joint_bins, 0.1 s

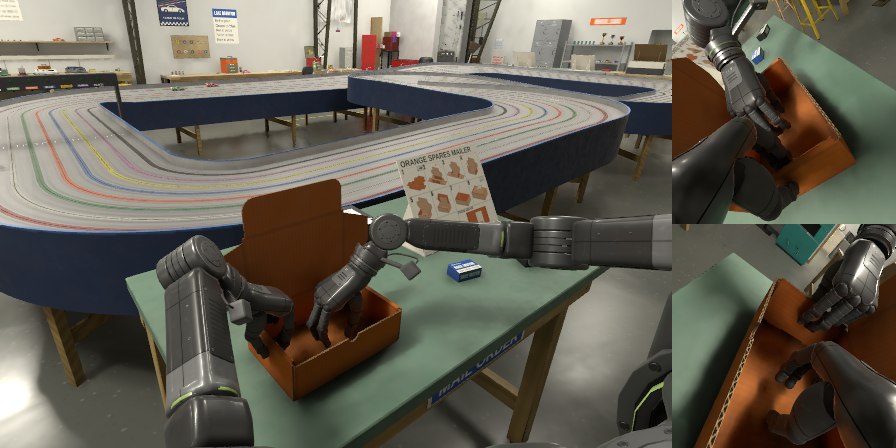R joints 63 24 -67 75 85 -59 -39, 530 -29 19, 2 4 -100, 21 98 5, 35, tips 15 22 124, 24 72 126, 6 72 125, -10 40 66, -22 39 60. L joints 54 17 -31 67 72 -92 -64, 542 101 55, 0 -4 -100, 3 100 -4, 10, tips 15 -28 123, 23 -53 125, 6 -53 124, -10 -43 56, -22 -42 51. Torso joints 277. Base. Camera 64 376 534, 69 -59 -42, -65 -76 1

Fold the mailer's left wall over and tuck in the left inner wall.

128 128 128 128 128 128 128 91 128 128 128 128 128 128 128 128 128 128 128 128 128 128 128 128 128 127 127 127 129 127 0 128 128 128 128 128 128 128 128 128 128 128 128 128 128 128 128 128 128 128
